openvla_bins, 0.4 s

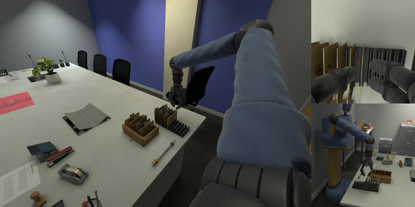R 167 18 1042, 3 87 49, 76 30 -58, 19, tips 0 -21 176, 15 21 178, -15 20 178. Base. Head -44 31. Camera 1489, 0 -86 -52

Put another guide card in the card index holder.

129 134 132 129 128 128 33 128 128 128 128 128 128 128 128 128 128 128 128 128 128
